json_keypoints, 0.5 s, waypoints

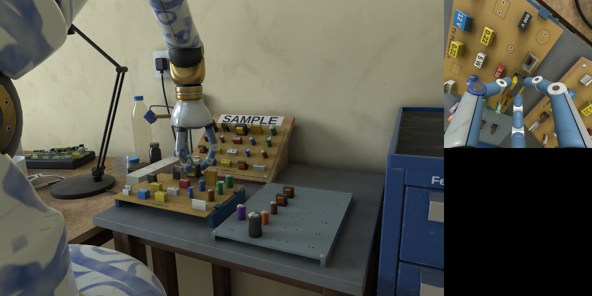R 588 179 56, 0 1 -100, 100 1 0, 23, tips 0 -20 146, 16 10 146, -16 10 146. Base. Camera -13 -245 277, 84 49 -24, 49 -87 -5
{"arm": {"points": [588.1, 178.2, 176.3, 566.8, 178.8, 56.3, 609.5, 179.3, 56.3], "thumb": [0.0, -19.9, 146.2], "index": [16.5, 9.7, 145.6], "middle": [-16.5, 9.6, 145.6]}, "base": [0.0, 0.0, 0.000]}

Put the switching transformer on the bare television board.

{"arm": {"points": [587.2, 178.3, 172.5, 573.4, 179.0, 52.5, 601.2, 179.4, 52.5], "thumb": [0.0, -11.5, 142.6], "index": [9.5, 2.7, 141.6], "middle": [-9.5, 2.6, 141.6]}, "base": [0.1, 0.0, 0.000]}
